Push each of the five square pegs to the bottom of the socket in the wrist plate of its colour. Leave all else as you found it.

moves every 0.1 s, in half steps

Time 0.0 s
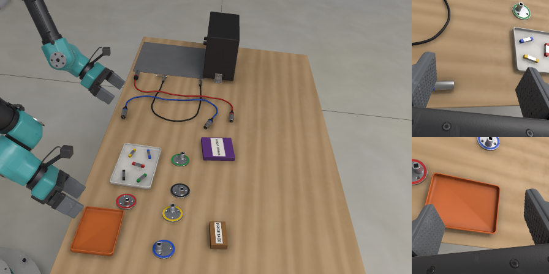C538 R441709434580559494518466408094 L444710559584551481480495402094

R500500500500500500460
R507506508500496504460
R516516521500488509460
R524526536502478514460
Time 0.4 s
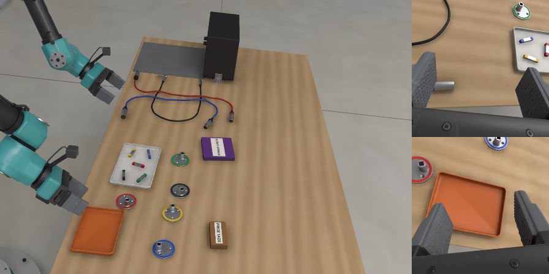C538 R444712437578563499525467409068 L444710559584551481480495402094

R530530548503472517460
R533530552503470517461
R530528553505468518500
R527526553505468516500
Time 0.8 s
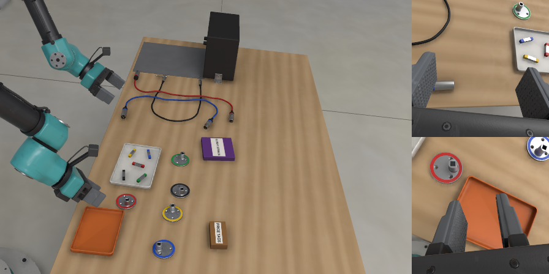C538 R450718449567572517549474417032 L444710558584551481480495402094

R525524554506468514500
R521520553507468512500
R519516552507466512500
R518514554508466511500
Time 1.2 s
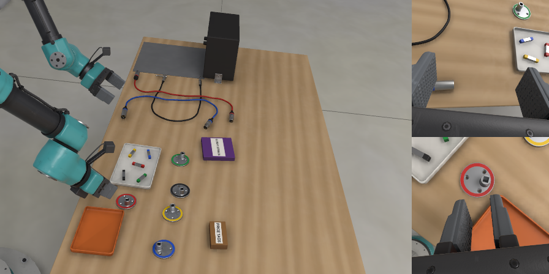C538 R455723460553577536570483431025 L444710559584551481480495402094

R517512551509466509500
R516510550509466509500
R512508548510466507500
R509508545511466505500
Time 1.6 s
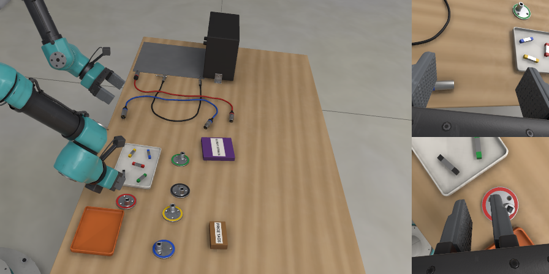C538 R458725471538576552586492450025 L444710558584551481480495402094

R507508544511466505500
R506508543513466506500
R507508541513466504500
R504508538514466503500
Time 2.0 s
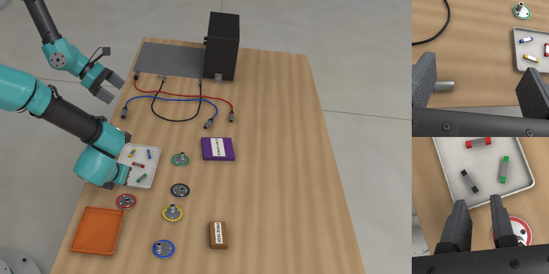C538 R459727480520572566596499473025 L444710559584551481480495402094

R502506537514466503500
R501506534515468501500
R500508531515468501500
R499510529515470501500
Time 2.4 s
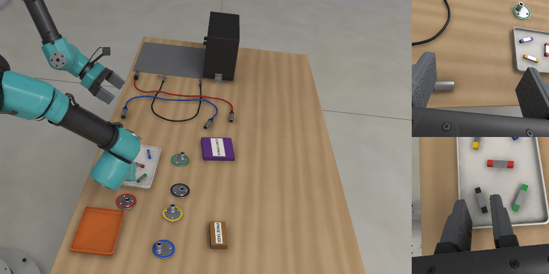C538 R459728488501565576600501498025 L444710559584551481480495402094

R498508526515474501500
R499506520513478500500
R498506513509484500500
R499504506505492498500
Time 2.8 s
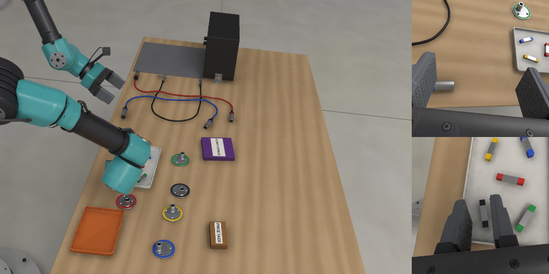C538 R459730491490558581599500513025 L444710559584551481480495402094

hold
hold
R500502500
R501514503
R501524503500498500493
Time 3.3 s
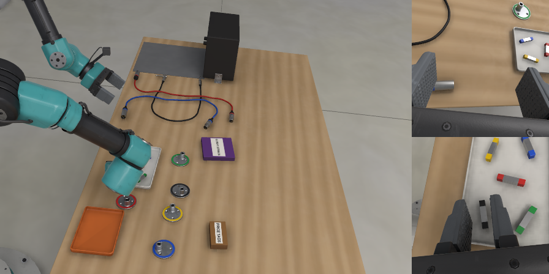C538 R459731492490558581599500513025 L444710559584551481480495402094

R501526503
R500520500
R500514500
R500508500
